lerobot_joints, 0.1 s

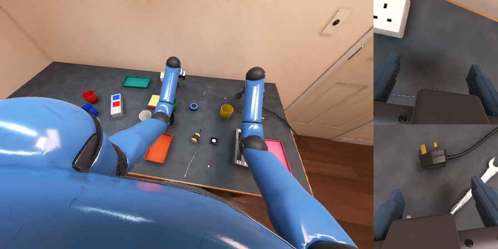R joints -14 48 70 -23 -97 45, 744 -143 90, 39 -31 -87, -62 -79 0, 94. L joints 11 42 75 -8 -82 12, 760 377 73, 53 24 -81, 41 -91 0, 94. Torso joints 573. Base. Camera 95 26 635, 50 20 -84, 38 -93 0
{"right_j1.pos": -13.7, "right_j2.pos": 47.8, "right_j3.pos": 69.7, "right_j4.pos": -23.2, "right_j5.pos": -97.1, "right_j6.pos": 44.8, "right_grip.pos": 100, "left_j1.pos": 10.9, "left_j2.pos": 42.2, "left_j3.pos": 74.7, "left_j4.pos": -7.9, "left_j5.pos": -82.0, "left_j6.pos": 12.0, "left_grip.pos": 100, "t1.pos": 573.3, "forward.pos": 0.0, "left.pos": 0.0, "turn_left.pos": 0.0}

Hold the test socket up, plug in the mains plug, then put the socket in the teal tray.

{"right_j1.pos": -13.8, "right_j2.pos": 47.7, "right_j3.pos": 69.7, "right_j4.pos": -23.3, "right_j5.pos": -97.1, "right_j6.pos": 44.8, "right_grip.pos": 100, "left_j1.pos": 13.0, "left_j2.pos": 42.7, "left_j3.pos": 73.8, "left_j4.pos": -6.4, "left_j5.pos": -81.3, "left_j6.pos": 9.6, "left_grip.pos": 95, "t1.pos": 573.3, "forward.pos": 0.0, "left.pos": 0.0, "turn_left.pos": 0.0}
